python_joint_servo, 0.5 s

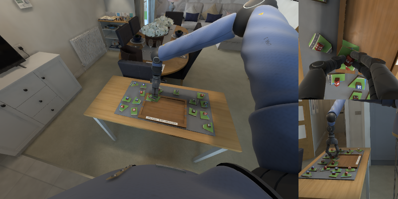R joints 104 20 -125 99 -58 9 -2, 763 -73 96, -1 0 -100, -98 20 1, 13, tips 0 -18 176, 15 15 177, -15 21 178. Torso joints 777. Base. Camera 135 -5 767, 63 -1 -77, -2 -100 0
arm.servo_j([1.821, 0.357, -2.189, 1.733, -1.020, 0.153, -0.027])
arm.gripper.move(0.013)
arm.move_thumb(0.000, -0.018, 0.176)
arm.move_index(0.015, 0.015, 0.177)
arm.move_middle(-0.015, 0.021, 0.178)
torso.move(0.777)
base.move(0.000, 0.000, 0.000)

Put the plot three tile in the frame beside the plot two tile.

arm.servo_j([1.830, 0.461, -2.227, 1.822, -1.018, 0.097, -0.399])
arm.gripper.move(0.000)
arm.move_thumb(0.000, -0.016, 0.176)
arm.move_middle(-0.015, 0.015, 0.177)
torso.move(0.776)
base.move(0.000, 0.000, 0.001)
